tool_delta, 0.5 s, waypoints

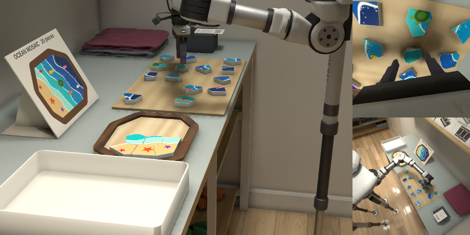R 8 569 1994, 0 100 -1, -16 1 99, 68. Base. Camera 626, -1 37 93, 100 2 0

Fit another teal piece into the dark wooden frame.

R499504507499500502500 B500500500
